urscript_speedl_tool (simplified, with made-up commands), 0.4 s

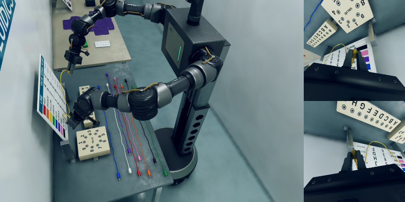R -453 902 1066, -29 89 -36, 77 0 -63, 14. L -323 901 658, -41 88 23, -49 0 -87, 14. Base. Camera 1155, 5 73 68, 100 -8 0

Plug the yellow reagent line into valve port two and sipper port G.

right: speedl(in_tool([0.150, 0.079, 0.162, 0.05, -0.52, 0.06]), a=5)
right: rq_move(255)
left: speedl(in_tool([0.093, -0.082, 0.198, -0.04, -0.52, -0.04]), a=5)
left: rq_move(255)
set_base([0.000, 0.000, 0.000])
